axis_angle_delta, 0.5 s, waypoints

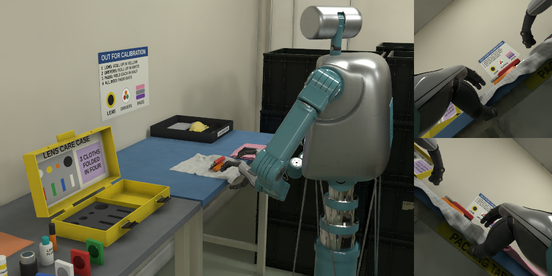R 427 -87 819, 87 12 -47, 47 6 88, 62, tips 15 8 124, 21 85 125, 4 85 125. L 425 98 818, 87 -13 -47, -47 7 -88, 61, tips 15 -9 124, 21 -85 125, 4 -85 125. Base. Camera -197 1781 1462, 38 -89 -26, -92 -39 1

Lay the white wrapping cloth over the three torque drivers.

right position: 0.0 0.0 0.6; rotation: -0.17 0.99 0.00 2.3; gripper: 4.6; thumb: 0.0 0.7 0.0; index: 0.0 -0.7 0.0; middle: 0.0 -0.6 0.0
left position: 0.1 0.0 0.6; rotation: 0.09 1.00 0.01 2.1; gripper: 4.7; thumb: 0.0 -0.7 0.0; index: 0.0 0.6 0.0; middle: 0.0 0.6 0.0
base: 0.0 0.0 0.0
